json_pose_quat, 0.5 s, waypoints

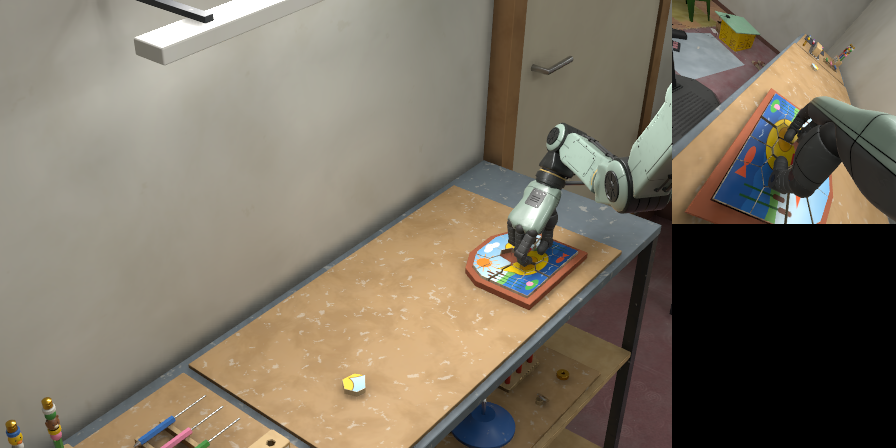R 493 -220 31, 0 0 -100, 2 100 0, 18, tips 23 30 129, 23 80 131, 8 54 76, -14 51 67. Base. Camera -359 1302 1227, 58 -61 -54, -74 -68 -2
{"arm": {"position": [0.493, -0.220, 0.031], "rotation": [0.000, 0.012, 1.000, 0.001], "gripper": 0.018, "thumb": [0.023, 0.030, 0.129], "index": [0.023, 0.080, 0.131], "middle": [0.008, 0.054, 0.076], "ring": [-0.014, 0.051, 0.067]}, "base": [0.000, 0.000, 0.000]}

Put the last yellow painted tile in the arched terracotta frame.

{"arm": {"gripper": 0.022, "thumb": [0.023, 0.027, 0.129], "index": [0.022, 0.085, 0.131], "middle": [0.008, 0.052, 0.086], "ring": [-0.014, 0.050, 0.073]}}
